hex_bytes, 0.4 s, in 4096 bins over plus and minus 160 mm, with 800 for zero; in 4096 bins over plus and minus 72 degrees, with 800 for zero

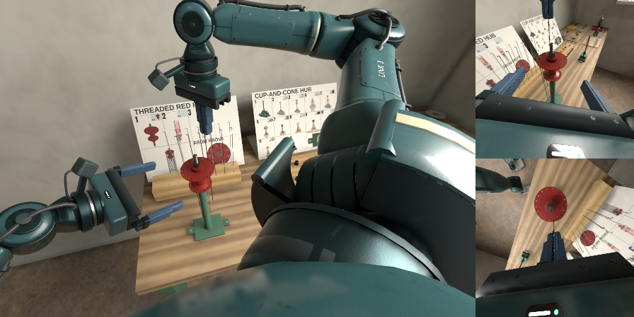R -74 272 396, -2 100 -2, -82 0 57, 1. L -163 345 285, 67 34 66, 63 21 -75, 110. Base. Head -55 43. Camera 659, 0 68 73, 100 0 0

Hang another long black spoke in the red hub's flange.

7F27FBB24800800800FF2800800800800800800000800800800800800
